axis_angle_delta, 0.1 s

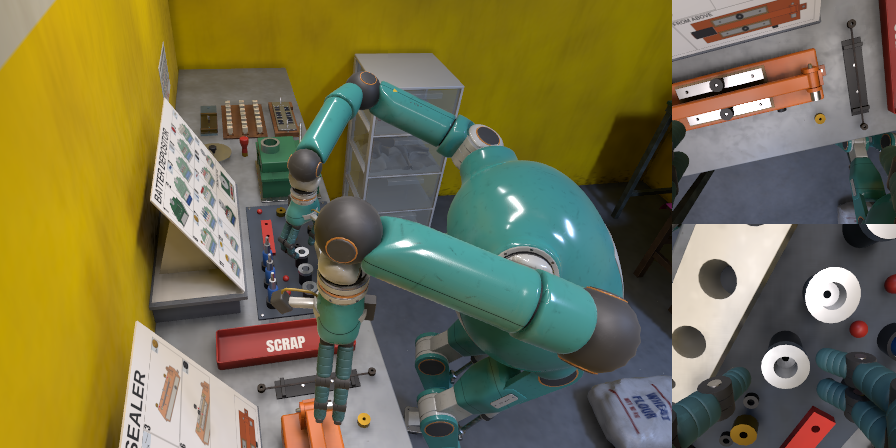R 499 -28 63, 1 -1 -100, 64 77 -1, 44, tips 0 -31 146, 12 29 147, -12 30 146. L 394 464 301, 0 0 -100, 0 -100 0, 126, tips 0 75 145, 12 -74 147, -12 -74 147. Base. Camera 397 858 862, 2 -78 -63, -99 -8 7

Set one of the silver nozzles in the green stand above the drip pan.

right position: 0.0 0.0 -1.1; gripper: 4.4; thumb: 0.0 0.0 0.0; index: 0.0 0.0 0.0; middle: 0.0 0.0 0.0
left position: 0.0 0.0 0.0
base: 0.0 0.0 0.0
